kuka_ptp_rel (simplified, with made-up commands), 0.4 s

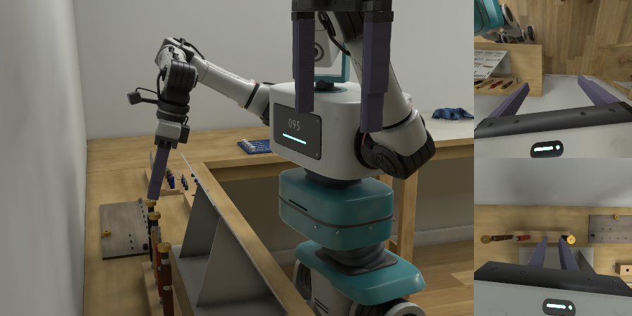R joints 121 25 -101 105 102 -87 -84, 454 -87 247, 26 -8 -96, -32 -95 -1, 29. L joints 150 4 112 46 29 115 128, 383 485 508, 0 0 -100, 0 100 0, 128. Torso joints 388. Base. Camera 770 1033 635, -41 -87 -27, -90 43 -2

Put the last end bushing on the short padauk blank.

R: PTP_REL {A1 2.41, A2 16.18, A3 -3.14, A4 10.89, A5 -1.86, A6 -1.77, A7 0.70}
L: PTP_REL {A1 -0.01, A2 -0.10, A3 0.01, A4 0.25, A5 0.00, A6 -0.16, A7 -0.05}
